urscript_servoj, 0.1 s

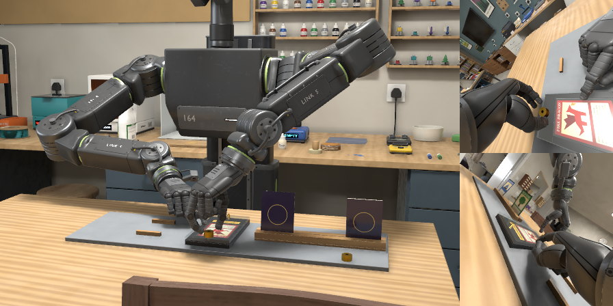R joints 60 28 -92 115 1 -47 69, 459 85 5, 32 32 -89, 63 63 45, 0, tips 28 65 79, 24 92 102, 4 34 54, -8 32 50, -19 31 46. L joints 112 42 -136 99 101 -22 2, 554 164 46, 0 1 -100, -70 72 1, 25, tips 13 -20 105, 20 -58 106, 5 -58 105, -8 -34 55, -18 -33 50. Torso joints 677. Base. Camera 1484 536 354, -93 -33 -17, -34 94 0
servoj([1.0408, 0.4971, -1.6133, 2.0034, 0.0234, -0.8146, 1.2086]) # right
rq_move(255) # right
set_thumb([0.028, 0.065, 0.079]) # right
set_index([0.024, 0.092, 0.102]) # right
set_middle([0.004, 0.034, 0.054]) # right
set_ring([-0.008, 0.032, 0.050]) # right
set_little([-0.019, 0.031, 0.046]) # right
servoj([1.9627, 0.7394, -2.3681, 1.7335, 1.7671, -0.3870, 0.0429]) # left
rq_move(175) # left
set_thumb([0.013, -0.020, 0.105]) # left
set_index([0.020, -0.058, 0.106]) # left
set_middle([0.005, -0.058, 0.105]) # left
set_ring([-0.008, -0.034, 0.055]) # left
set_little([-0.018, -0.033, 0.050]) # left
set_torso([0.677])
set_base([0.000, 0.000, 0.0000])

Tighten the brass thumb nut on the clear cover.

servoj([1.0514, 0.4890, -1.6228, 1.9935, 0.0501, -0.8237, 1.1988]) # right
set_thumb([0.027, 0.066, 0.079]) # right
set_index([0.023, 0.078, 0.106]) # right
set_ring([-0.008, 0.031, 0.050]) # right
servoj([2.0182, 0.7070, -2.4246, 1.8314, 1.2161, -0.4408, 0.8829]) # left
set_thumb([0.013, -0.021, 0.104]) # left
set_index([0.021, -0.058, 0.106]) # left
set_ring([-0.008, -0.034, 0.054]) # left
set_little([-0.018, -0.033, 0.049]) # left
set_torso([0.676])
set_base([0.000, 0.000, 0.0002])
